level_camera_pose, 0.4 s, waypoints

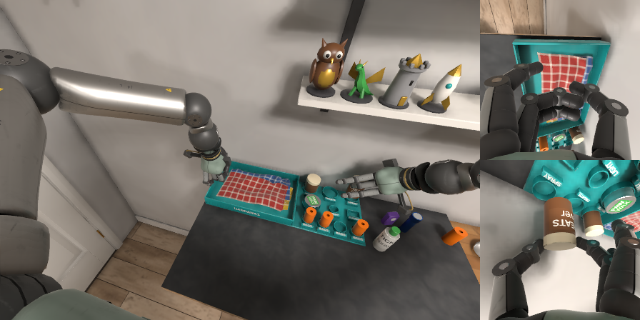R 399 521 444, -27 76 60, -92 -1 -40, 41, tips 0 -30 145, 23 78 145, 0 28 146, -23 81 144. L -68 535 489, 10 95 29, 30 -31 90, 0, tips 0 22 137, 23 -32 146, 0 20 110, -23 20 110. Base. Camera 651, 0 69 72, 100 0 0
R600630361473576560408499460041t500500500i500500500m500500500r500500500 L483634372510595529530469590000t500500500i500500500m500500500r500500500 B500500500

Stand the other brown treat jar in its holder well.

R589636368474575560408500460026t500513497m500481495 Lt500501501i500499500r500500501
